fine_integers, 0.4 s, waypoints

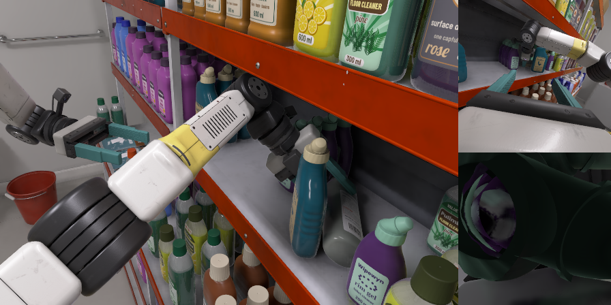R 803 206 38, 65 -32 -69, 62 -30 73, 52. L 417 372 101, 84 -54 -4, -54 -84 0, 90. Camera 467 -283 431, 21 85 -48, 97 -23 2
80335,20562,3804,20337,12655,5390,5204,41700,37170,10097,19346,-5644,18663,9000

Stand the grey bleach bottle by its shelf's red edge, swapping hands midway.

81214,19708,5480,19029,11350,5973,4232,41679,37168,10104,19346,-5644,18664,9000
